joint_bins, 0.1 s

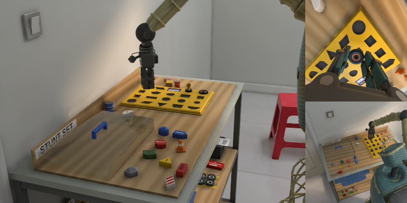R joints 125 22 23 91 -44 -48 4, 819 -236 895, -1 0 -100, 44 -90 -1, 41. Torso joints 629. Camera 295 1398 1512, 27 -88 -38, -96 -28 -3

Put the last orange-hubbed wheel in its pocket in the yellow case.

122 123 131 117 131 125 126 74 128
